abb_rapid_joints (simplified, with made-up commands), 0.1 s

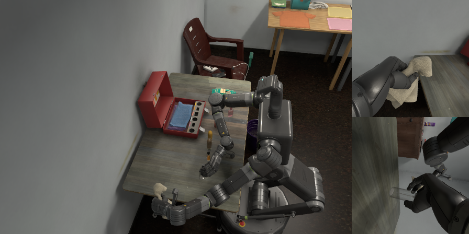R joints 83 5 -108 115 0 -53 23, 374 198 824, 77 27 -57, -27 96 9, 27, tips 14 25 124, 22 67 126, 4 67 125, -13 60 121, -27 62 109. L joints 53 25 42 72 -139 107 173, 548 460 897, 8 -69 -72, -99 -12 1, 0, tips 34 -49 119, 18 -61 126, 5 -49 122, -12 -50 122, -27 -53 109. Torso joints 214. Base. Camera 248 1167 2257, 19 -68 -71, -97 -23 -4
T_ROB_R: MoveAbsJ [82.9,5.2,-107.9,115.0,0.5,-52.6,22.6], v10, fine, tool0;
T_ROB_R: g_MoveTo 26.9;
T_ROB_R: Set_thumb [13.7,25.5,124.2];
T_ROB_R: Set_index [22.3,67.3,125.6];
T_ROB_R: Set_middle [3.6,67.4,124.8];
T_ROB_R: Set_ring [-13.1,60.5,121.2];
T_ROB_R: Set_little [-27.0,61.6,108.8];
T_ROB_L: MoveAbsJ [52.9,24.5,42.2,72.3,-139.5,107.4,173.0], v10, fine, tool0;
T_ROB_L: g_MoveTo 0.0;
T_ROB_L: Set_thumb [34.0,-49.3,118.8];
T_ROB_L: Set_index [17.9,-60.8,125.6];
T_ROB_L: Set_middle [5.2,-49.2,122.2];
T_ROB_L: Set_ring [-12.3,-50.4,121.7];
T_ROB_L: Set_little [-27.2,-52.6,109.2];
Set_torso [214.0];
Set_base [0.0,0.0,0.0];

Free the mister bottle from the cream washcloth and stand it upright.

T_ROB_R: MoveAbsJ [85.5,5.8,-110.9,116.8,-0.4,-50.8,19.2], v150, fine, tool0;
T_ROB_R: g_MoveTo 11.8;
T_ROB_R: Set_thumb [18.1,54.4,114.8];
T_ROB_R: Set_index [20.6,48.9,119.3];
T_ROB_R: Set_middle [4.3,56.9,120.9];
T_ROB_R: Set_ring [-12.1,57.1,119.9];
T_ROB_R: Set_little [-26.9,61.5,108.8];
T_ROB_L: MoveAbsJ [56.3,23.1,40.4,73.2,-143.4,108.8,173.0], v150, fine, tool0;
T_ROB_L: Set_thumb [22.4,-77.1,101.1];
T_ROB_L: Set_index [19.8,-34.5,113.8];
T_ROB_L: Set_middle [4.6,-44.5,119.8];
